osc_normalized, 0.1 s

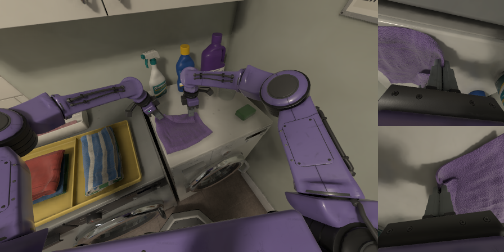R 610 -88 45, -1 0 -100, -99 -12 1, 5. L 605 72 53, 11 -36 -93, 96 29 0, 6. Base. Head -8 52. Camera 125 -10 566, 61 -9 -79, -14 -99 0

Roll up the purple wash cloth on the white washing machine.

[0.033, 0.011, -0.018, -0.006, -0.003, -0.014, 1.00, 0.032, 0.010, -0.019, 0.012, 0.001, 0.004, 0.85, 0.000, 0.000, 0.000, 0.000, 0.000]
